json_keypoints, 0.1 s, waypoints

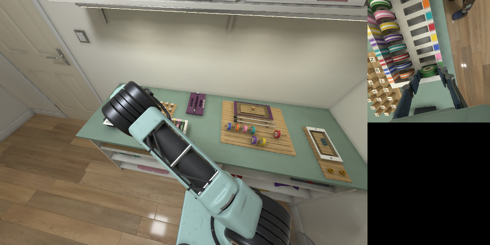R 424 481 883, 10 0 -99, -99 -2 -10, 52. Base. Camera -6 151 1564, 62 13 -78, 20 -98 0
{"arm": {"points": [411.8, 480.2, 1002.2, 459.9, 481.2, 886.5, 388.4, 480.1, 879.1]}, "base": [0.0, 0.0, 0.000]}

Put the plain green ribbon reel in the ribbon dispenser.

{"arm": {"points": [411.7, 479.7, 986.2, 455.4, 480.7, 870.1, 393.0, 479.8, 863.6]}, "base": [0.2, 0.1, 0.000]}
